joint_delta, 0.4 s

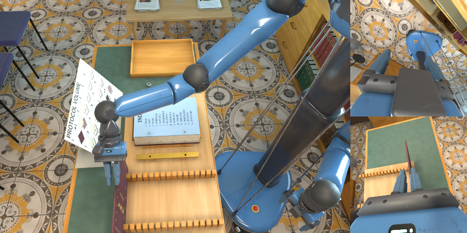R joints 0 51 48 40 -79 115, 770 -75 288, 30 63 -72, 90 -43 0, 15. L joints 19 -22 137 0 -115 -19, 270 281 167, 0 0 -100, 0 -100 0, 94. Torso joints 825. Base. Camera 743 282 1105, -27 -49 -83, -88 48 1

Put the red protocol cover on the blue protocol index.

R494510468475510496500 L501501499500500500500 B500500500
